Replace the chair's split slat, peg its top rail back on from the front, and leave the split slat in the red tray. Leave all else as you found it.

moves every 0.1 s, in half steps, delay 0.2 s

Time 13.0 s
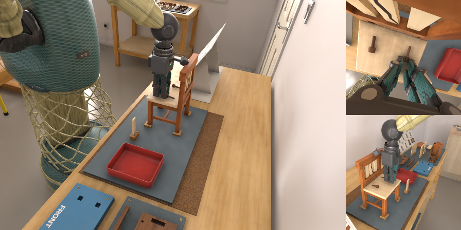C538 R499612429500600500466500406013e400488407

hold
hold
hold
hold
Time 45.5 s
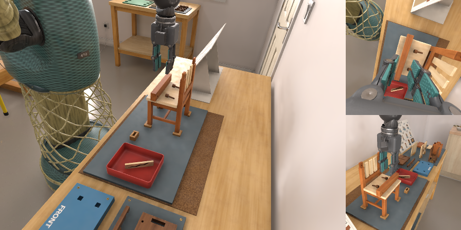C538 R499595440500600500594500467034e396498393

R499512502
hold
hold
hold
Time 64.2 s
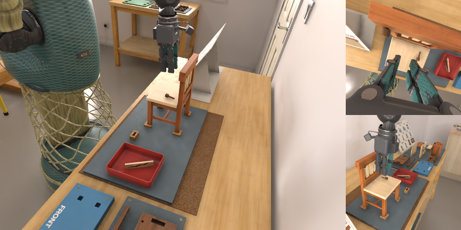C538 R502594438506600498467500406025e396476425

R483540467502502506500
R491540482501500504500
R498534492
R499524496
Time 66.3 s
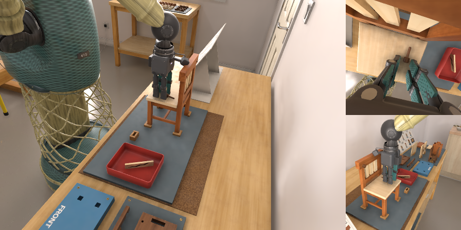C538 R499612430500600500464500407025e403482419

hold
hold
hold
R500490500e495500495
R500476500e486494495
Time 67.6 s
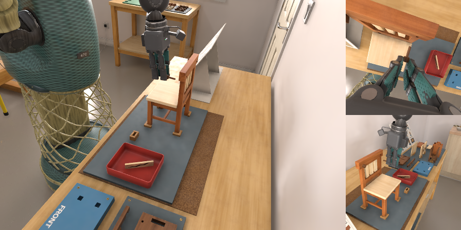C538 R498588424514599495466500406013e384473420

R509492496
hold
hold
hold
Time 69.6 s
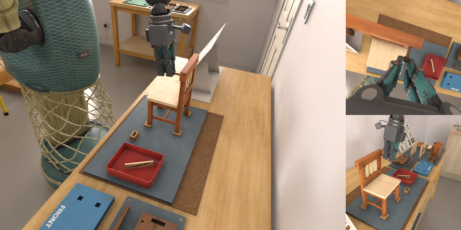C538 R502586422515599494466500406013e386474420

R506500498
R504500499
R504500499
R504500499
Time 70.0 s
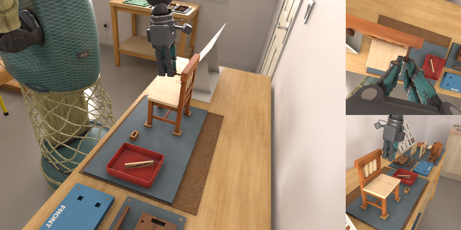C538 R503585421515599494466500406013e387474420

R506500498
R506498498
hold
R502500501
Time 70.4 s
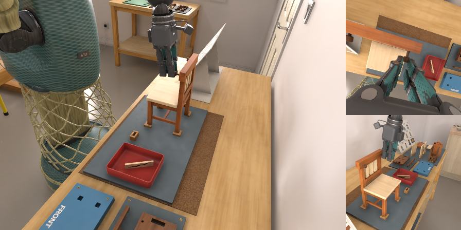C538 R504586421516599494466500406013e388475420

hold
hold
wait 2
R500500500501500502513
hold
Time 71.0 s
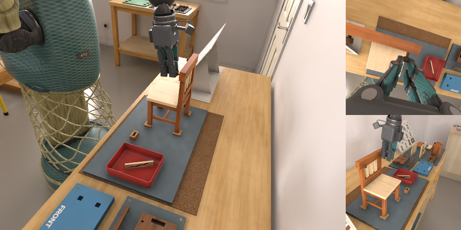C538 R504585421516599494466500406013e388475420

R500500500500500500500
hold
hold
hold
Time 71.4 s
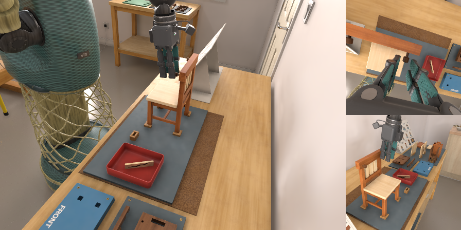C538 R504586421515599495466500406026e388475420

R493500504e492500494
R483500507
R477498508
R477498508500500500494
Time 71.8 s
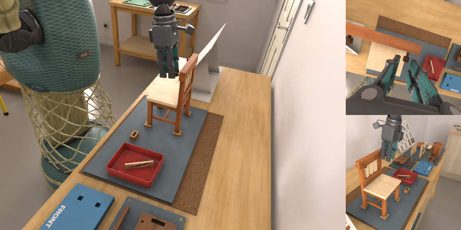C538 R503586421515599495466500406026e387475419

R485498506501500504500
R495498503503500510486
R504500499506500513500
R508500498506500515489
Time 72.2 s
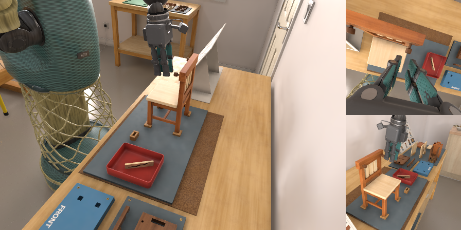C538 R499585423513599495466500406017e385474419

R508500498506500515500
R508500498506500513500
R508498498
R508498498501500504500
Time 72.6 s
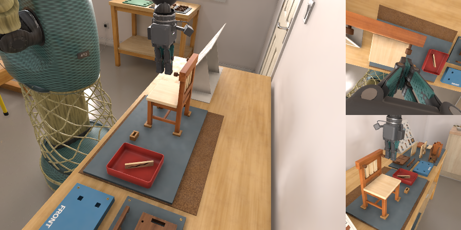C538 R500585422503600499466500406000e390477417

R508500498
R510502497
R508500498
R508498498
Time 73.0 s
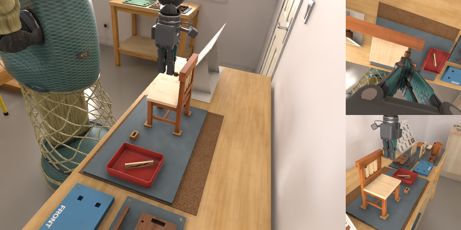C538 R502585422500600500466500406000e393478416

R508498498
R508500498
R508500498
R506500498
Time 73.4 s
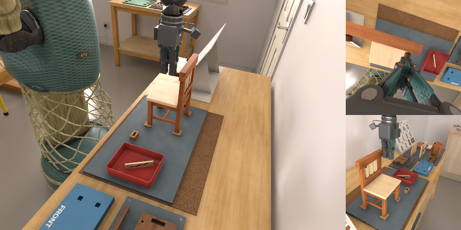C538 R504585421500600500466500406000e394479416

R504500501
hold
hold
hold
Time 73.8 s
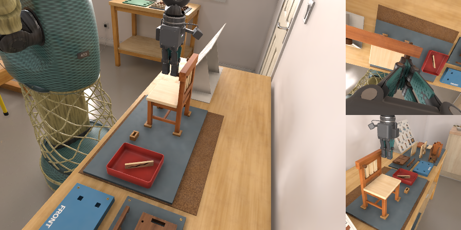C538 R505585421500600500466500406000e395479417

hold
R496500501
R490500503
R479500508
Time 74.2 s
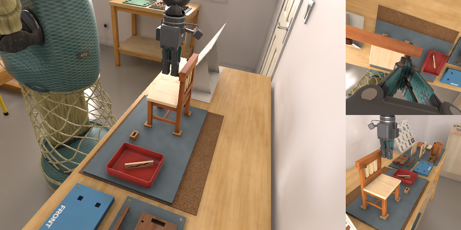C538 R505585421500600500466500406000e395479417

R473498513e477492498
R476498519
R484500527
R501500541
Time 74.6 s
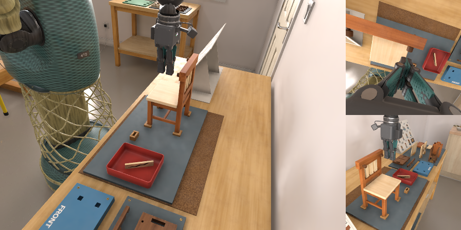C538 R500585423500600500466500406000e391477417

R515500558
R526500574
R531500585e538496542
R531500585e537498540
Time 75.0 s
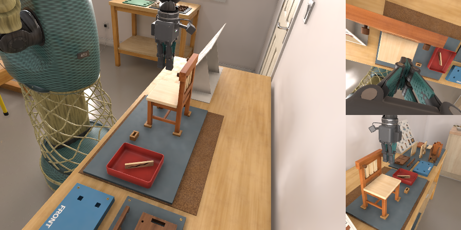C538 R502585435500600500466500406000e394476423

R528500573e534500536
R524500552
R523500533
R524500514
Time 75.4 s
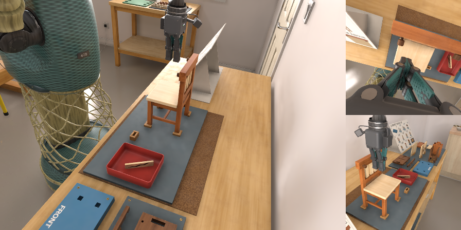C538 R509585451500600500466500406000e402475432

R525500500
R521500492
R513500494
R510498497
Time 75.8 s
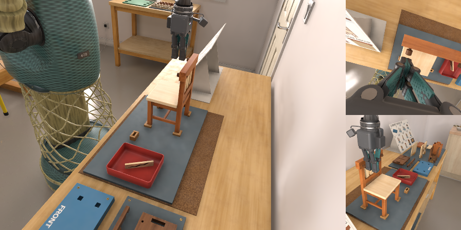C538 R514585452500600500466500406000e406477433

R508498498
R507500496
R507502496
hold
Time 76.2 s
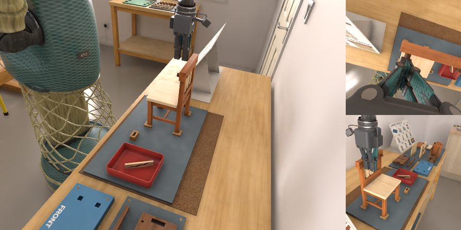C538 R516585451500600500466500406000e407478433

hold
hold
hold
hold
R499498502
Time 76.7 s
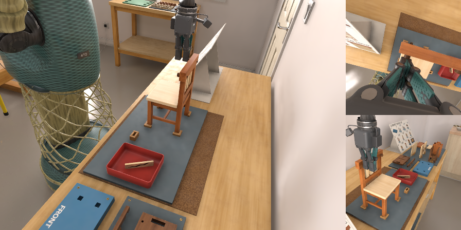C538 R516585451500600500466500406000e408478433

R493498504
R481500507
R472500510500500500509
R464494514
R458488515500500500523
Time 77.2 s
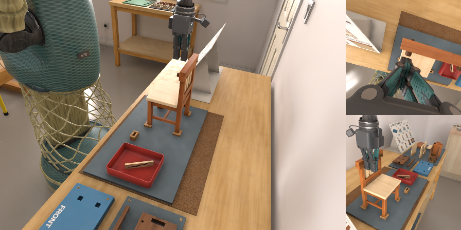C538 R512585452500600500466500406000e405476433

R458484515e465484499
R460478515500500500524e464484497
R457474516
R451470519501500502529
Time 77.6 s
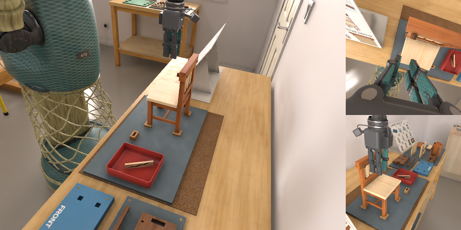C538 R504582455501600500466500406035e397472434

R449470520
R453472517501500502520
R460478513
R468482513500500500506
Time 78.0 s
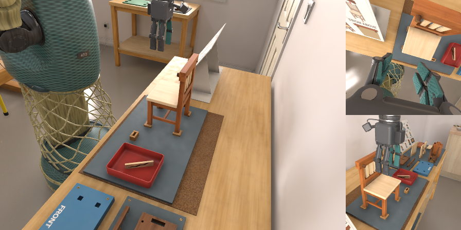C538 R493576459500600500466500406074e387467435

R480486509
R487492506
hold
hold
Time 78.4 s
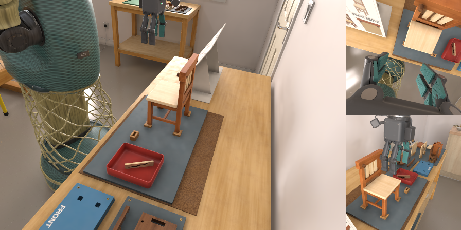C538 R488573461501600500466500406080e381465436

hold
hold
hold
hold
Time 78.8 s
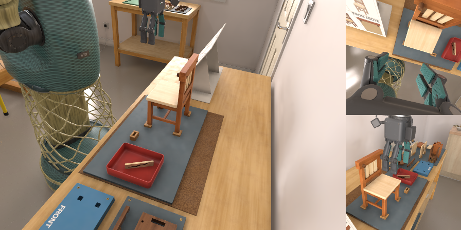C538 R488573461500600500466500406080e381465436

hold
hold
hold
hold
